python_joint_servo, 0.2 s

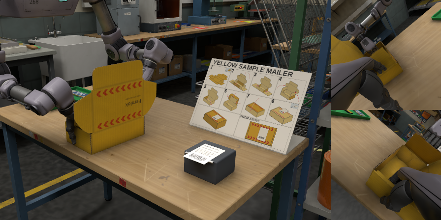R joints -9 -1 96 -153 91 86, 303 -90 823, -1 -15 -99, -6 99 -15, 4, tips 15 37 124, 21 56 125, 5 54 124, -11 52 121, -29 52 109. L joints -4 24 102 -124 96 93, 325 213 909, 1 9 -100, 9 99 9, 96, tips 22 10 124, 26 -107 124, 5 -108 125, -16 -110 121, -40 -103 103. Torso joints 567. Base. Camera 1269 -757 1342, -60 73 -33, 77 64 0
right.servo_j([-0.150, -0.017, 1.680, -2.669, 1.585, 1.508])
right.gripper.move(0.004)
right.move_thumb(0.015, 0.037, 0.124)
right.move_index(0.021, 0.056, 0.125)
right.move_middle(0.005, 0.054, 0.124)
right.move_ring(-0.011, 0.052, 0.121)
right.move_little(-0.029, 0.052, 0.109)
left.servo_j([-0.076, 0.420, 1.777, -2.167, 1.670, 1.629])
left.gripper.move(0.096)
left.move_thumb(0.022, 0.010, 0.124)
left.move_index(0.026, -0.107, 0.124)
left.move_middle(0.005, -0.108, 0.125)
left.move_ring(-0.016, -0.110, 0.121)
left.move_little(-0.040, -0.103, 0.103)
torso.move(0.567)
base.move(0.000, 0.000, 0.000)

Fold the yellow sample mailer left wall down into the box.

right.servo_j([-0.151, -0.017, 1.676, -2.668, 1.582, 1.504])
right.gripper.move(0.000)
right.move_thumb(0.018, 0.068, 0.109)
right.move_index(0.020, 0.041, 0.119)
right.move_middle(0.005, 0.047, 0.121)
right.move_ring(-0.011, 0.050, 0.120)
left.servo_j([-0.076, 0.417, 1.780, -2.174, 1.674, 1.631])
left.move_thumb(0.015, 0.012, 0.123)
left.move_index(0.026, -0.106, 0.124)
left.move_middle(0.005, -0.101, 0.126)
left.move_ring(-0.016, -0.107, 0.121)
left.move_little(-0.040, -0.102, 0.103)
